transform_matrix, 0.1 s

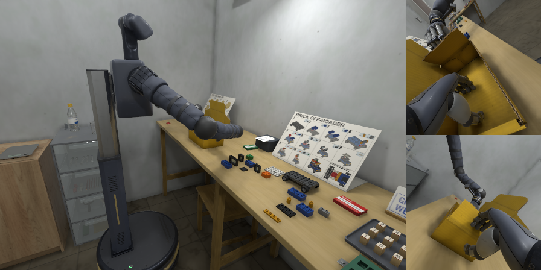R 505 -108 89, 6 61 -79, -2 79 61, 44, tips 15 17 124, 21 76 125, 4 77 125, -13 78 122, -27 79 109. L 505 78 17, 1 0 -100, -7 100 0, 56, tips 16 -12 124, 21 -82 125, 4 -84 125, -13 -86 122, -28 -88 109. Base. Camera -94 -1082 477, 44 84 -32, 89 -45 3
right matrix: -0.998 -0.022 0.064 0.505 0.022 0.794 0.607 -0.108 -0.064 0.607 -0.792 0.089; gripper: 0.044; thumb: 0.015 0.017 0.124; index: 0.021 0.076 0.125; middle: 0.004 0.077 0.125; ring: -0.013 0.078 0.122; little: -0.027 0.079 0.109
left matrix: -0.997 -0.071 0.008 0.505 -0.071 0.997 0.001 0.078 -0.008 0.000 -1.000 0.017; gripper: 0.056; thumb: 0.016 -0.012 0.124; index: 0.021 -0.082 0.125; middle: 0.004 -0.084 0.125; ring: -0.013 -0.086 0.122; little: -0.028 -0.088 0.109
base: 0.000 0.000 0.000

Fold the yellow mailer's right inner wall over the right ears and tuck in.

right matrix: -0.994 -0.046 0.095 0.514 0.024 0.776 0.630 -0.089 -0.103 0.629 -0.771 0.083; gripper: 0.045; thumb: 0.015 0.016 0.125; index: 0.021 0.077 0.125; middle: 0.004 0.077 0.126; little: -0.027 0.080 0.109
left matrix: -0.998 -0.069 -0.001 0.503 -0.069 0.998 -0.003 0.083 0.001 -0.003 -1.000 -0.005; gripper: 0.061; thumb: 0.015 -0.009 0.125; index: 0.021 -0.085 0.125; middle: 0.004 -0.085 0.125; little: -0.027 -0.088 0.109
